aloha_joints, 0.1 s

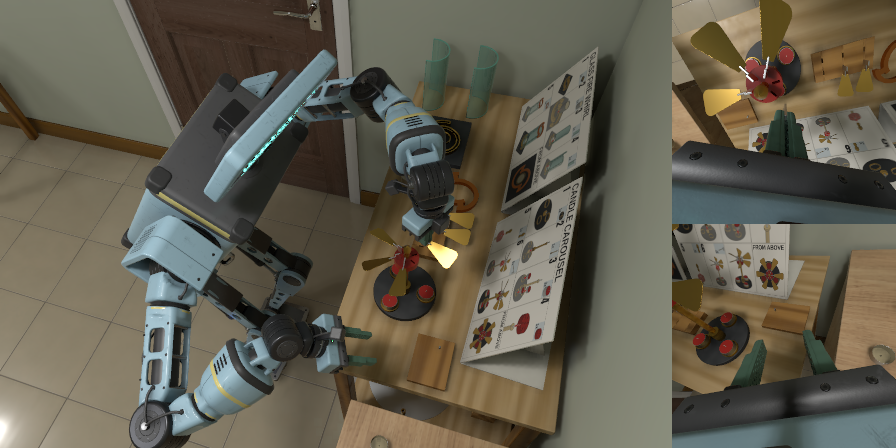R joints 77 68 -32 133 -116 63 28, 524 -249 154, 70 40 -60, 50 -87 0, 49. L joints 151 2 -102 59 -61 97 31, 570 3 247, 0 1 -100, 41 91 1, 2. Torso joints 320. Base. Camera 706 -661 1311, -26 49 -83, 92 37 -7
[2.641, 0.039, -1.776, 1.023, -1.061, 1.685, 0.536, 0.02, 1.344, 1.185, -0.564, 2.320, -2.032, 1.096, 0.490, 0.45, 0.320, 0.000, 0.000, 0.000]

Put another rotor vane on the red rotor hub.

[2.620, -0.003, -1.770, 1.029, -1.060, 1.660, 0.568, 0.00, 1.345, 1.185, -0.564, 2.320, -2.032, 1.097, 0.490, 0.45, 0.320, 0.000, 0.000, 0.000]
